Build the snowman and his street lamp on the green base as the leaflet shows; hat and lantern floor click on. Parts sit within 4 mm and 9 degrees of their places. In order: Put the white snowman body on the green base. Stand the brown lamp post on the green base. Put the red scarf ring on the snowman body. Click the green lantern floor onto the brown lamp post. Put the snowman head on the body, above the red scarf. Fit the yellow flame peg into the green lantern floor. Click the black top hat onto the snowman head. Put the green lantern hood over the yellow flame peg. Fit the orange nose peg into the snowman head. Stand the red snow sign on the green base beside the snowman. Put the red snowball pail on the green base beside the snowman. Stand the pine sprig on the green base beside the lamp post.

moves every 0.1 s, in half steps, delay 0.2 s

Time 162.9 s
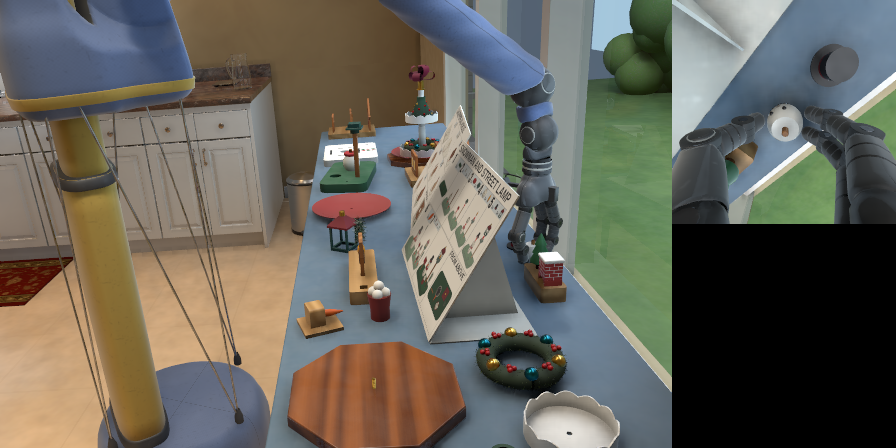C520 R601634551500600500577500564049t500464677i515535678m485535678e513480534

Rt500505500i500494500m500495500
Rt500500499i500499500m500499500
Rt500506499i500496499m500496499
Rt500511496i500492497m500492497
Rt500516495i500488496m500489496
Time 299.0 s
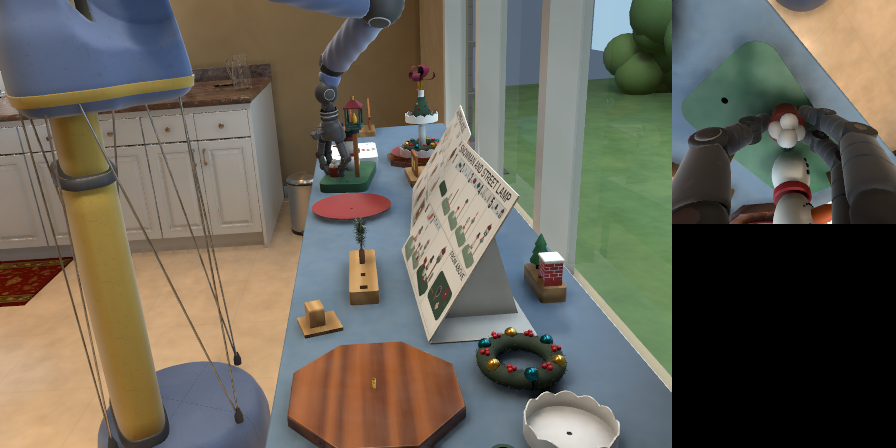C520 R491629736505600508437496578031t500473676i515527678m485526677e527497639

Rt500498500i500501500m500502500
Rt500497500i500503500m500503500
Rt500495500i500505500m500504500
Rt500490501i500509501m500509500
Rt500487502i500511501m500509500
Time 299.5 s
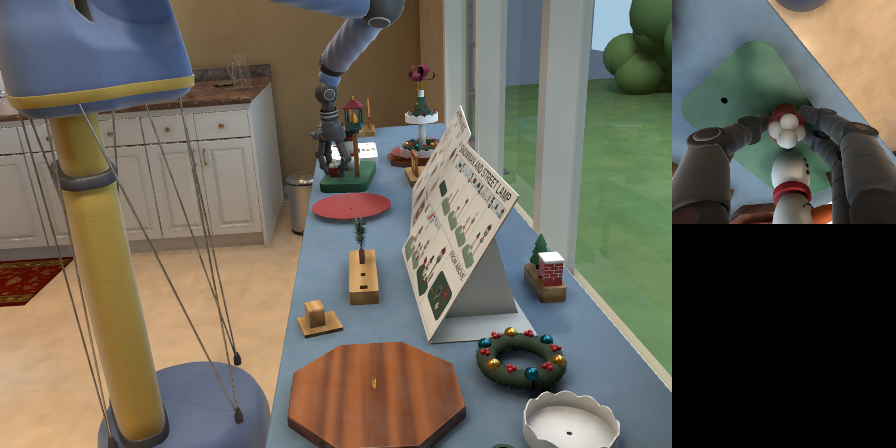C520 R491629736504600508437496577033t500472675i515528677m485528678e527497639

R497504500t500485502i500513501
Rt500484502i500512501
Rt500484502i500509501
Rt500484503i500506501
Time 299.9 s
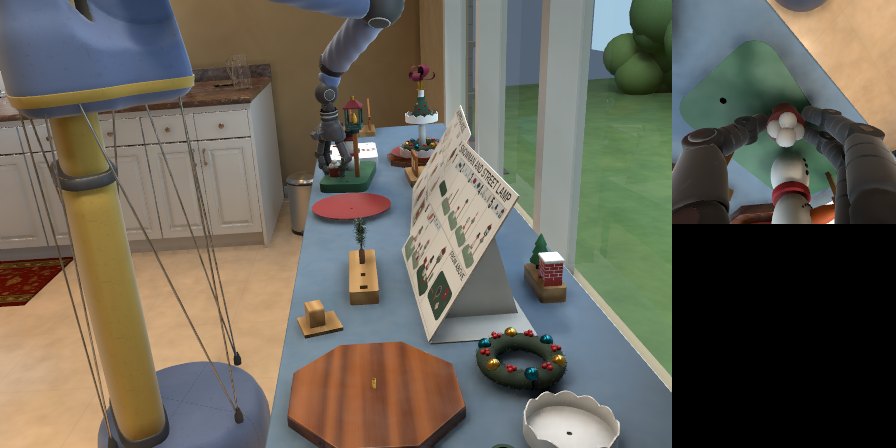C520 R491629737504600508437496577043t500469675i515533677m485536678e527497639

Rt500486503i500501501
R500494497t500495502i500499500m500499500
R500472497t500505500i500493499m500494499
R493452495t500519496i500487497m500489498e509470492
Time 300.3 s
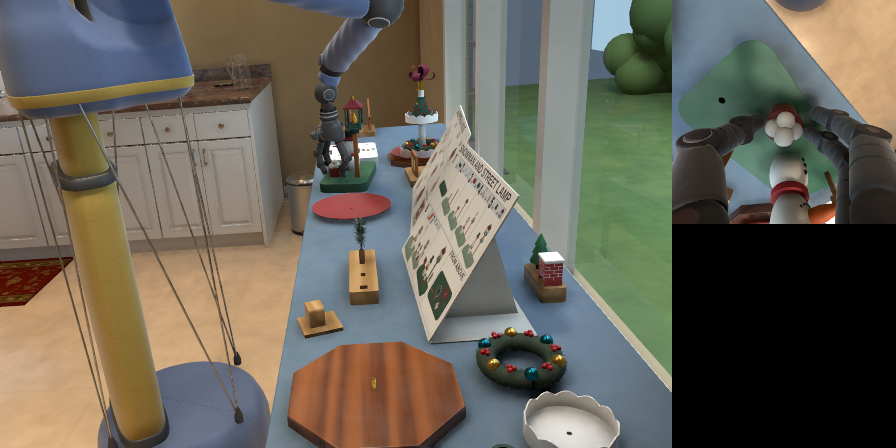C520 R491629737504600508437496577056t500462675i515544679m485538678e527497640

R481440487t500527493i500481496m500482496
R476446484t500496501i500500501m500505501
R474462482t500487503i500506502
R482478489
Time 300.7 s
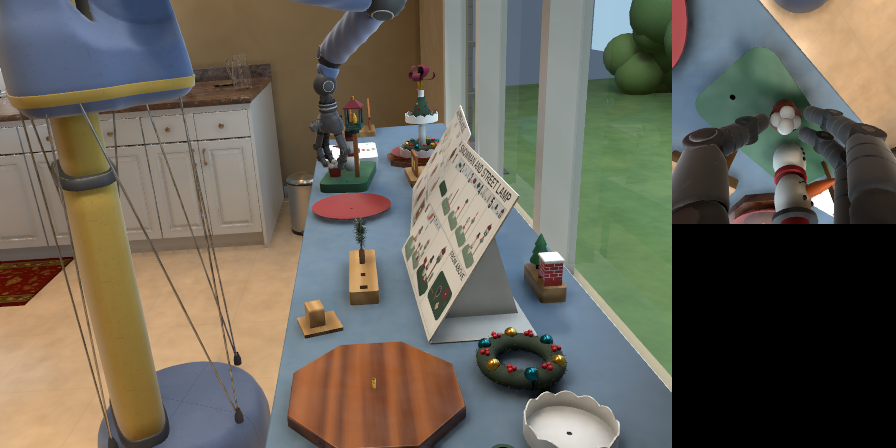C520 R490620735504600509437496578034t500474674i515532676m485528676e529492638

hold
R496498501
hold
hold
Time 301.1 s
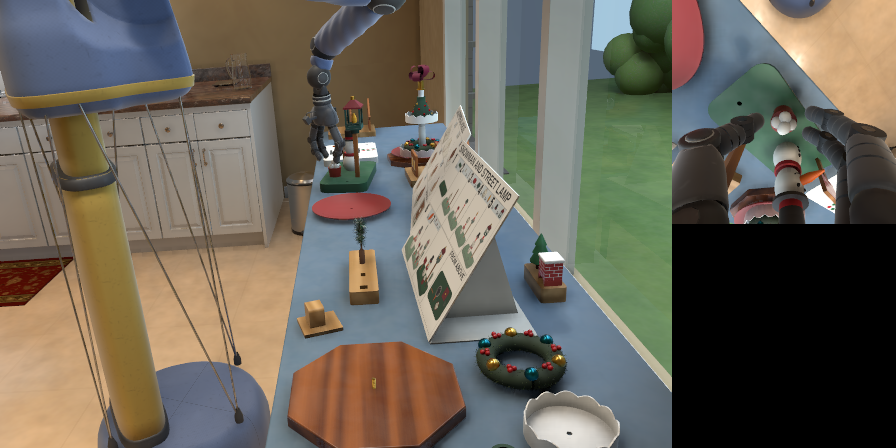C520 R487615732504600509437496577053t500462676i515537678m485537678e529489636

R492488470t500502500i500498500m500499500
R488478439500500497500t500508499i500494499m500494499
R487472414502500496500t500503500i500497500m500498500e516484423
R488470400t500509498i500492499m500492499e515478410
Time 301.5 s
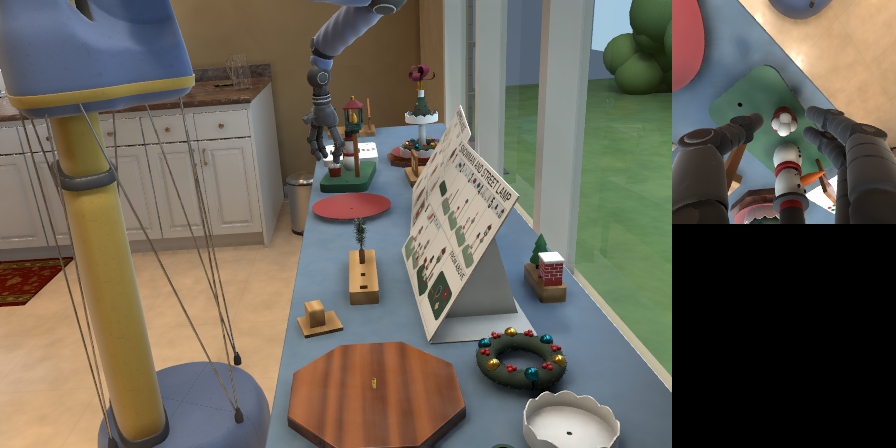C520 R486614730504600508437496578054t500461676i515537678m485537678e530489634

R489470396502500499500t500497501i500502501m500501501e512478403
R492472396502500496500e508482398
R497472395e504480394
R499472398500500497500i500502500m500502500e500478389
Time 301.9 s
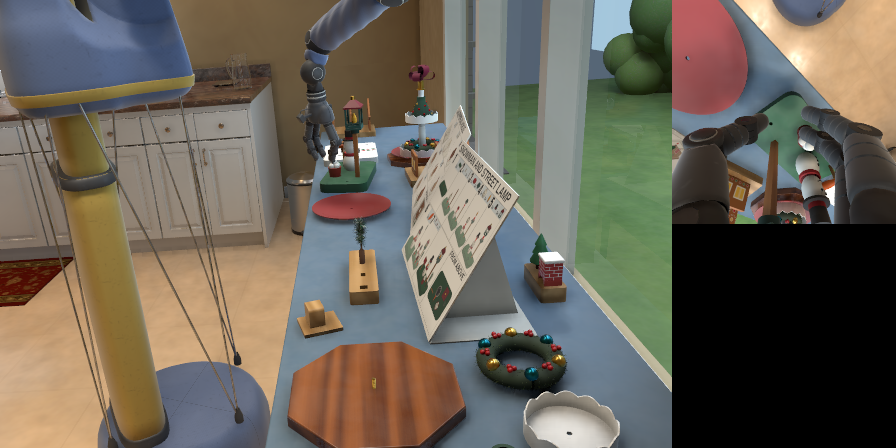C520 R484609712506599510437496578041t500468676i515532678m485532677e533484616

R504474397502502496500t500499500e493478382
R509472394502502496500
R515472395502500496500
R518476398502500496500
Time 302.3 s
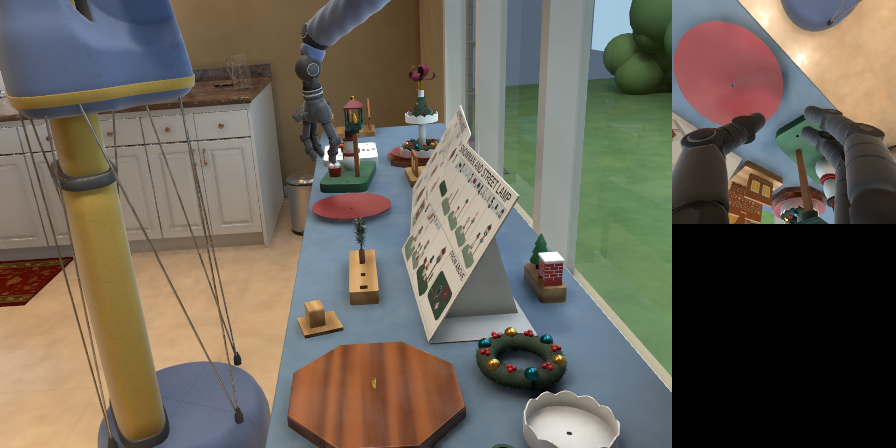C520 R484603686510599512437496578049t500463677i515535678m485535678e533480592

R520478401e458478362
R522478402500500497500e451470360
R524478405500500494500e445466365
R525480407502500493500e433470360
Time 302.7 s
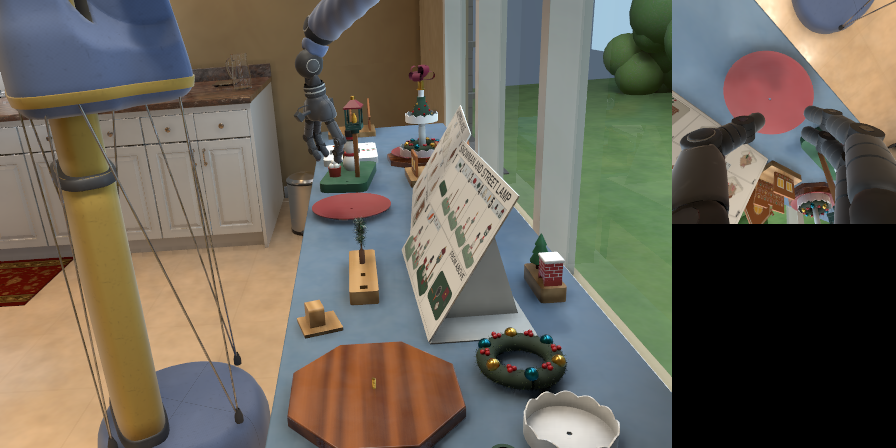C520 R489597662513598514437497578050t500463677i515535678m485535678e526475561

R524482408502500496500
R527482408502502496500
R527484408502502496500
R525486407502500496500
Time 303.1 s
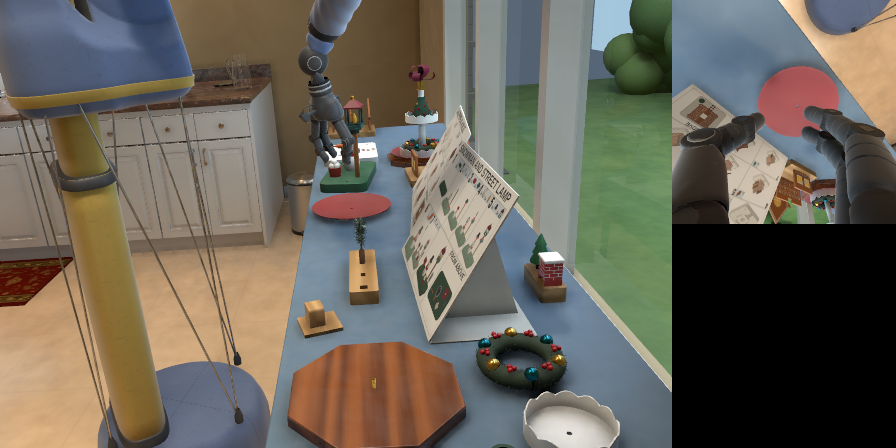C520 R495593641516597516437498578050t500463677i515535678m485535678e512469532

R524486408503500495500
R523486407503500495500
R521488405503500495500
R519492402
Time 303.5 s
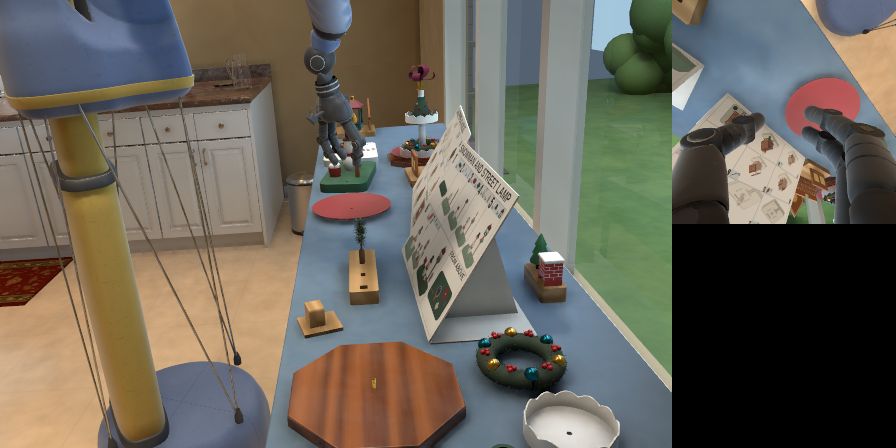C520 R502590620519597517437498578050t500463677i515535678m485535678e489467504

R513494402502502496500
R509496397503502495500e357494425
R505496395503500495500e353498434
R502498392502500496500e360498444
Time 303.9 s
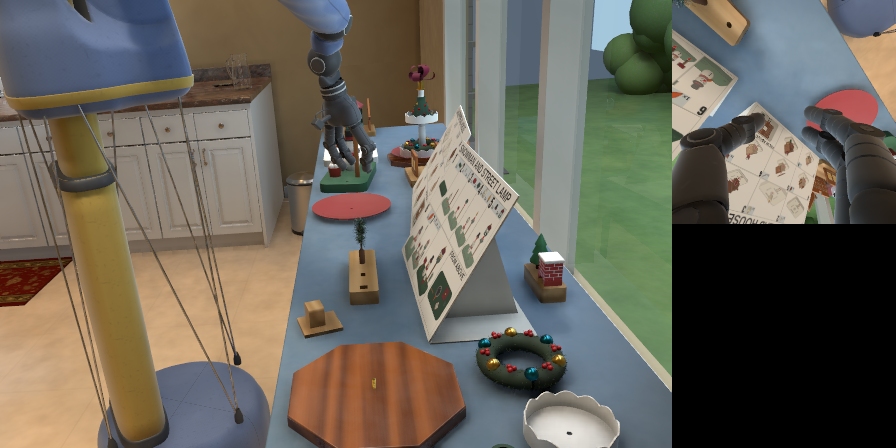C520 R506589601522596519437499578050t500463677i515535678m485535678e462465485

R498502393502502496500e369492455
R494508395502502496500e375494465
R489510396502500496500
R488514403502500496500
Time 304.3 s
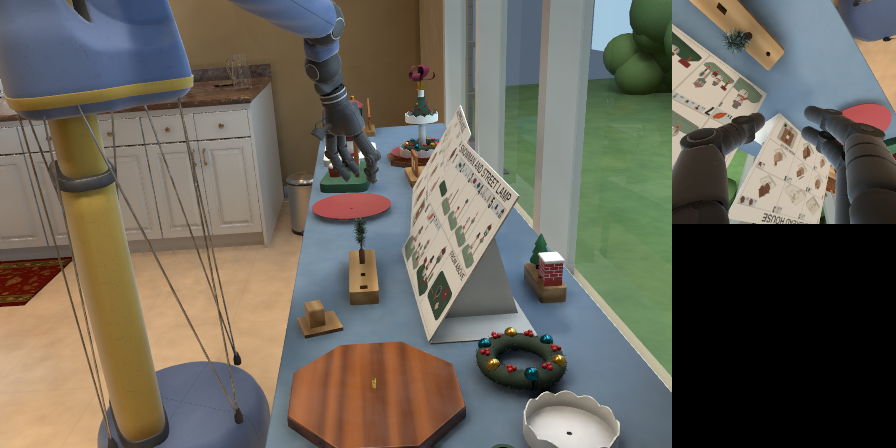C520 R508589574525595521438499578050t500463677i515535678m485535678e432464473

R487520414
R490528445500500497500e454504495
R495532473
R499520493
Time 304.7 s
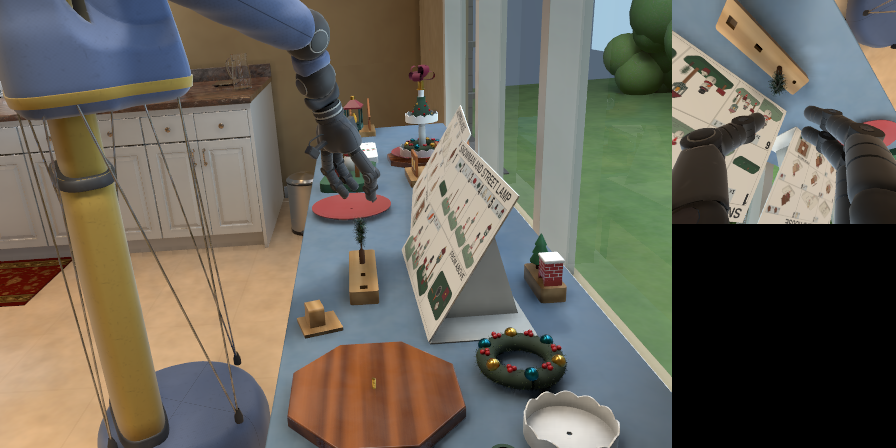C520 R506593553527594522438500578050t500463677i515535678m485535678e411461468

hold
hold
hold
hold
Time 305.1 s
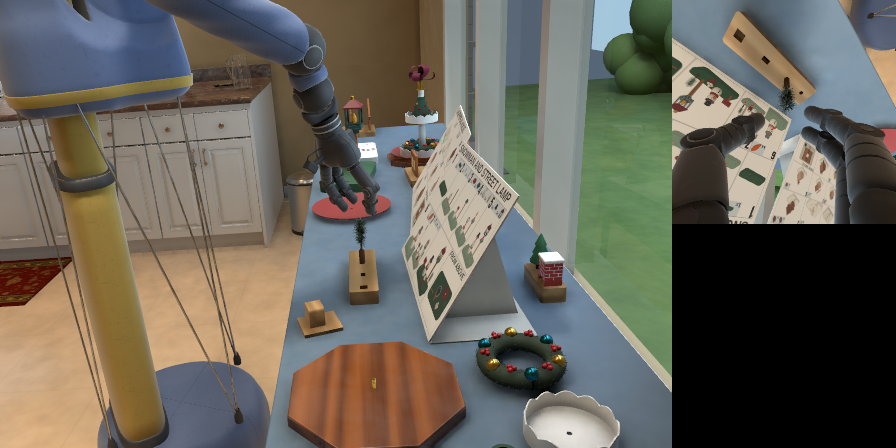C520 R505598549528593522438500578050t500463677i515535678m485535678e408463468

hold
hold
R500498503
hold
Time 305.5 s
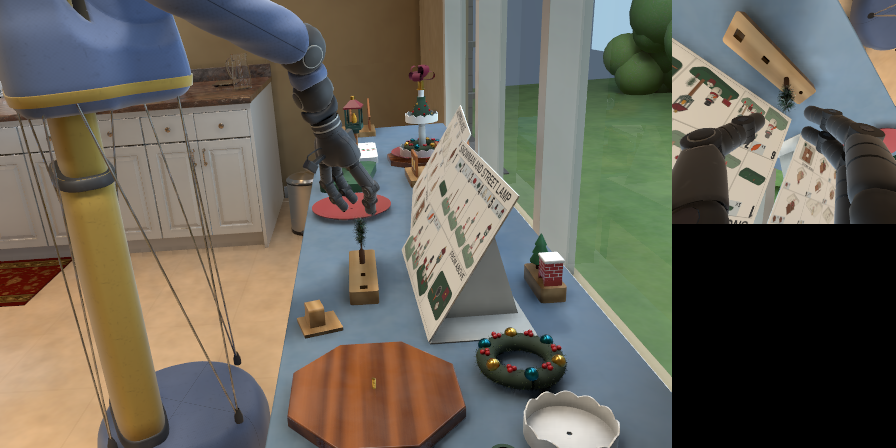C520 R505598549528593522438500578050t500463677i515535678m485535678e408463468

R500496503
hold
hold
R498522501t500506500i500494500m500495500
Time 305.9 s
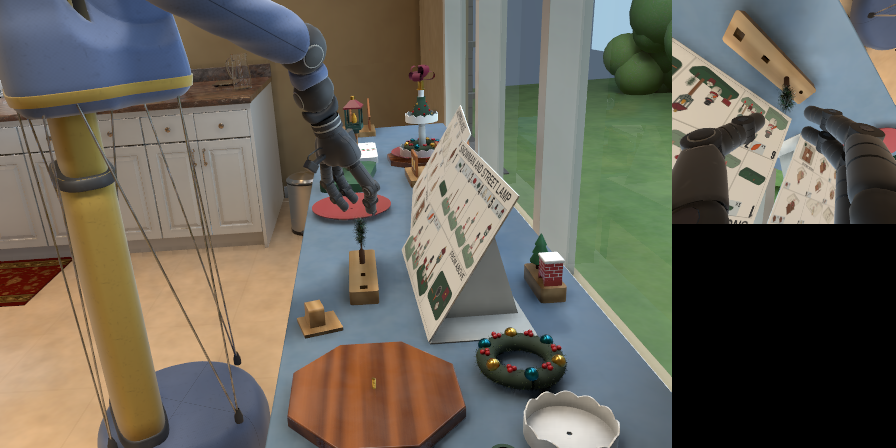C520 R505598549528593522438500578050t500463677i515535678m485535678e409463468

R498548501
R501562502t500506500m500495500e536518506
R501566502t500501500i500499500m500499500e542516506
R498556501t500508498i500494499m500495499e548500506
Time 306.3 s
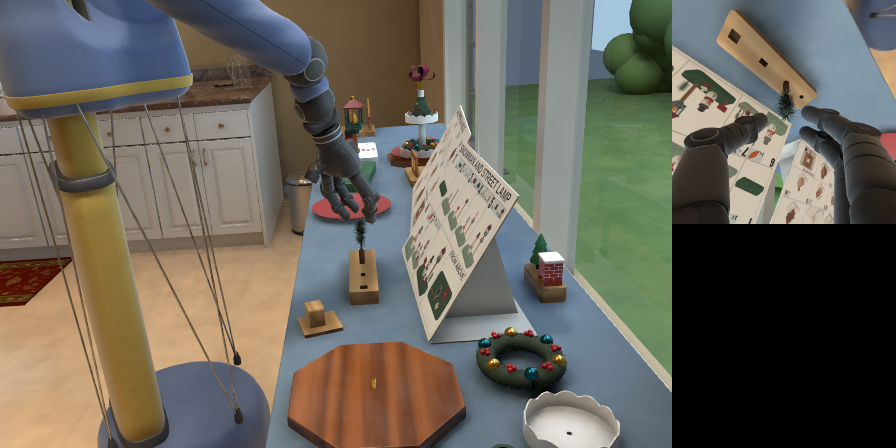C520 R505603549528593522438500578043t500467677i515532678m485532678e412463469

R496540501t500502500i500498500m500497500e552484508
R496520501t500507498i500495499m500495499e535488507
Rt500498500i500501500m500499500
Rt500498500i500501500
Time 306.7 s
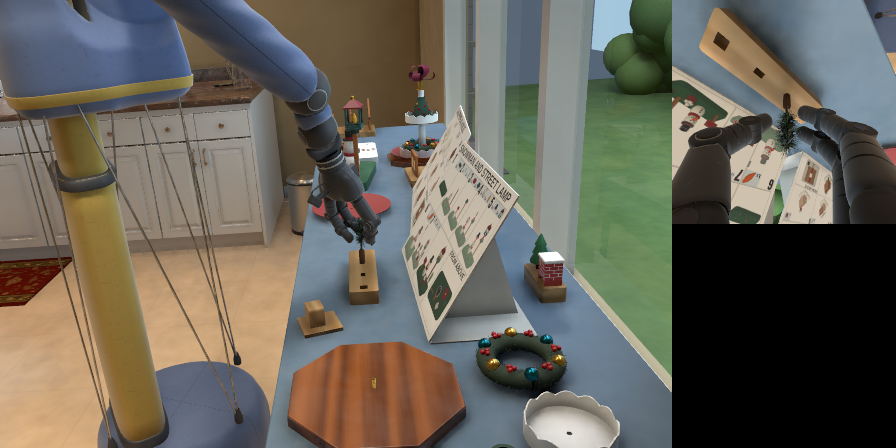C520 R505617549528593522438500578032t500473676i515527678m485528678e422463470

R497496503t500497501
Rt500503501i500496501m500497501
Ri500496500
Rt500505500i500495500m500496500
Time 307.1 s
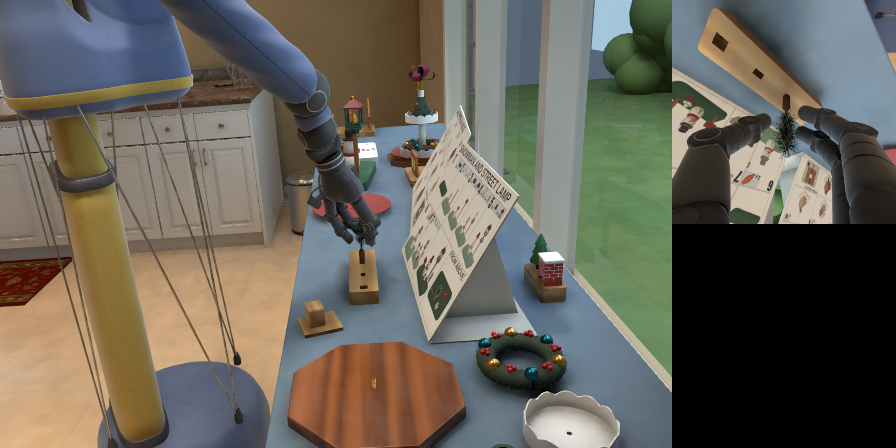C520 R505616549528593522438500578033t500471676i515528678m485527678e424463471

Rt500505500i500494500m500495500
Rt500501500m500494500
Rt500501500i500499500m500499500
Rt500504498i500498498m500498498
Rt500508497i500497498m500497498
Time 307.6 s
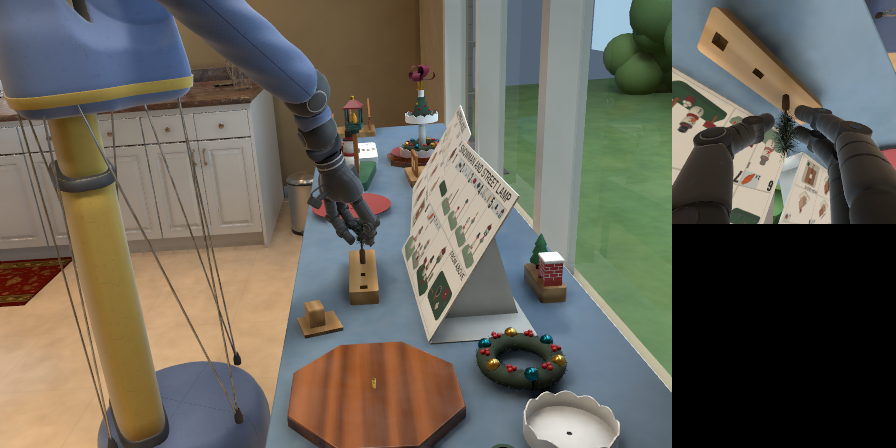C520 R505616549528593522438500578024t500476677i515523679m485523679e424463471

hold
Ri500496499m500496499
Rt500505499
hold
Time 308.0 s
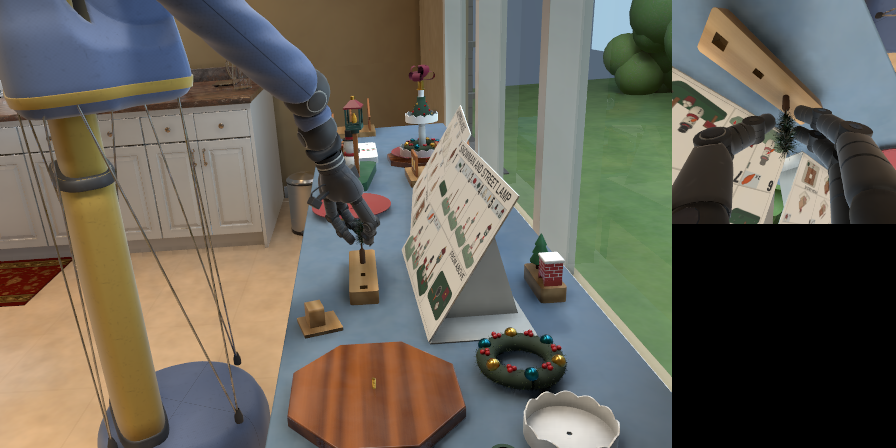C520 R505617549528593522438500578023t500477676i515522678m485522678e424463471

Ri500496499
R498494501
R498474501
R498454504
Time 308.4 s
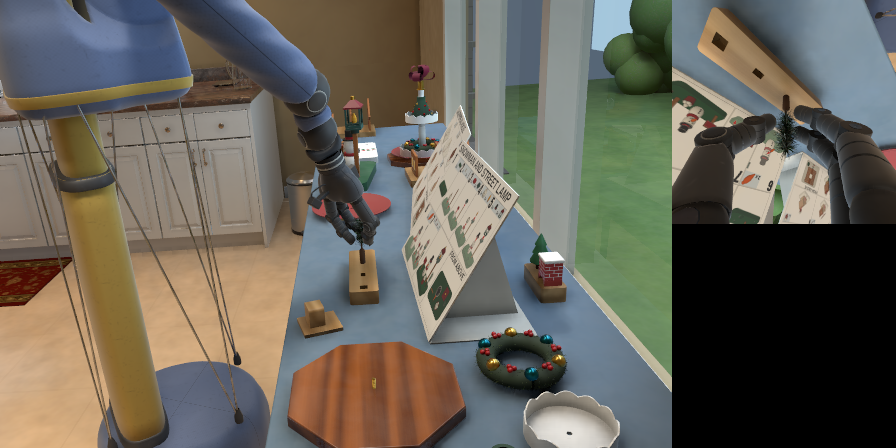C520 R505616549528593522438500578021t500478676i515522678m485522678e424463471

R498448510
R497452521e483496496
R499464548e507508499
R497476576
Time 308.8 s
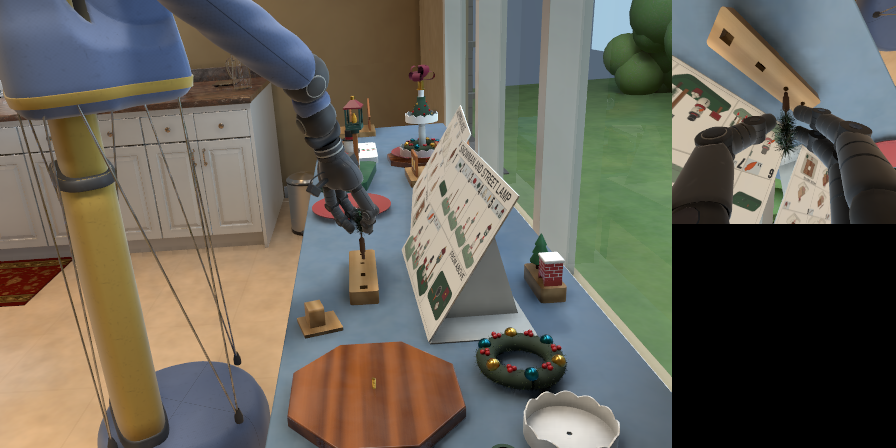C520 R505609550528593522438500578021t500478676i515521678m485522678e419461470

R499484593
R499488603
R498490608e590516525
R493490609e595516531
